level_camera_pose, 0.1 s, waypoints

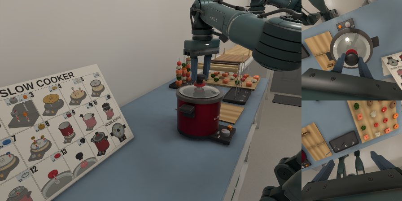R 504 112 995, 0 100 0, 70 0 71, 110. L 164 182 643, 0 100 0, -92 0 -40, 38. Base. Camera 399, -2 38 92, 100 4 0
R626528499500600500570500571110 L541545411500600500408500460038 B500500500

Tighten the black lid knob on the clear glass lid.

L541546411500600499408499460000 B499500500
